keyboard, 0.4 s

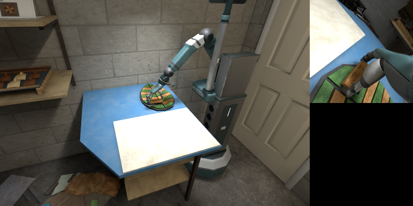R 21 639 1029, 3 100 6, -92 5 -39, 96, tips 15 -12 123, 21 97 125, 4 104 125. Base. Camera 711, 1 54 84, 100 -2 0

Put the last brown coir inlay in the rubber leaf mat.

> a3 f12 w12 i2 q1 l1 x13
